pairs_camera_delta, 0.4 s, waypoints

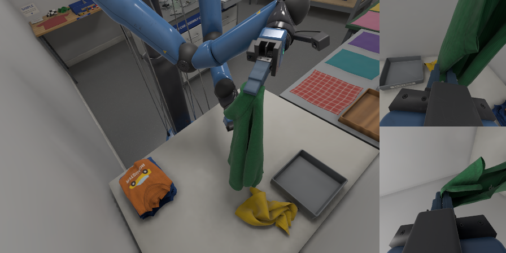R 133 -78 395, -46 88 -14, 34 32 88, 6. L 203 63 613, 33 90 -29, -94 33 -6, 18. Base. Camera 796, -16 -61 -78

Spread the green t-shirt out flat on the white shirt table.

R: position x=+0 y=+0 z=+0 rotation rx=-0.1 ry=+0.0 rz=-0.1 grip=-1 | L: position x=+1 y=-1 z=+1 grip=-9 | base forward=+0 left=+0 turn_left=+0.0
